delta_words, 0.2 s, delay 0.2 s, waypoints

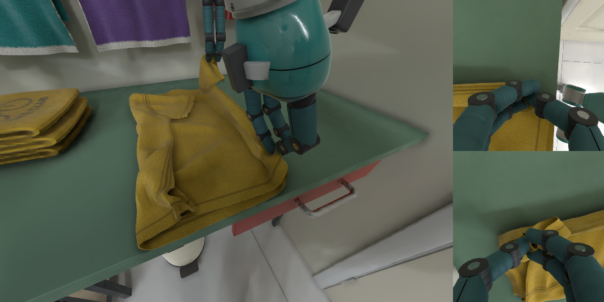R -32 71 421, -2 100 6, 24 6 -97, 0, tips 0 -7 146, 12 5 147, -12 5 146. L 74 132 161, 30 94 13, 40 0 -92, 0, tips 0 4 144, 12 4 142, -12 -7 146. Base. Head -15 42. Camera 1043, 0 67 74, 100 0 0

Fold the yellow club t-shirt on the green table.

R left 40 up 10 near 20 ccw 4t500523487i500482491m500483491 L left 15 near 10 tipaway 3 tipright 7t500482489i500508495m500515493 B500500500 E500499
